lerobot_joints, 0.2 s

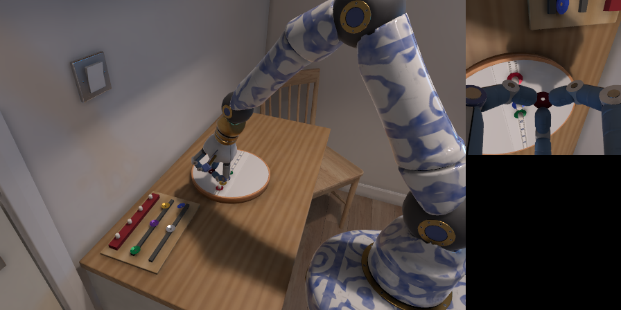R joints 11 30 -1 111 3 18 8, 571 -101 90, 35 -6 -94, 86 -37 34, 16, tips 0 -16 131, 14 8 131, -14 8 132. Torso joints 521. Base. Camera 204 462 626, 38 -72 -58, -88 -48 3
{"j1.pos": 10.5, "j2.pos": 30.2, "j3.pos": -1.1, "j4.pos": 110.8, "j5.pos": 3.2, "j6.pos": 18.4, "j7.pos": 8.4, "grip.pos": 11, "thumb_x.pos": 0.0, "thumb_y.pos": -16.4, "thumb_z.pos": 131.5, "index_x.pos": 13.6, "index_y.pos": 7.6, "index_z.pos": 131.2, "middle_x.pos": -14.4, "middle_y.pos": 7.7, "middle_z.pos": 131.5, "t1.pos": 521.2, "forward.pos": 0.0, "left.pos": 0.0, "turn_left.pos": 0.0}

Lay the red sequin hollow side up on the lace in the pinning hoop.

{"j1.pos": 15.6, "j2.pos": 35.2, "j3.pos": -1.7, "j4.pos": 100.0, "j5.pos": 2.1, "j6.pos": 32.4, "j7.pos": 4.3, "grip.pos": 1, "thumb_x.pos": 0.0, "thumb_y.pos": -15.3, "thumb_z.pos": 130.8, "index_x.pos": 11.3, "index_y.pos": 6.7, "index_z.pos": 129.8, "middle_x.pos": -11.1, "middle_y.pos": 6.7, "middle_z.pos": 129.6, "t1.pos": 521.2, "forward.pos": 0.0, "left.pos": 0.2, "turn_left.pos": 0.0}
